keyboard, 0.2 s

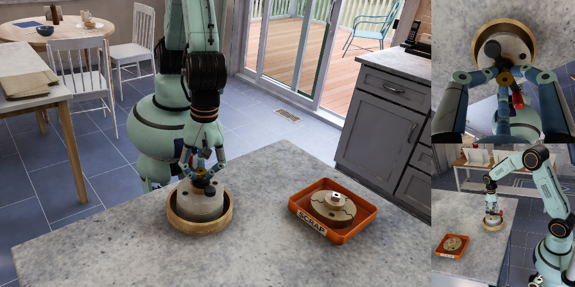R -10 482 634, 0 100 1, -91 -1 42, 24, tips 0 -17 146, 18 11 145, -18 12 146. Base. Camera 617, 3 53 84, 100 -5 0

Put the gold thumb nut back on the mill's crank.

> a1 s1 e23 x15
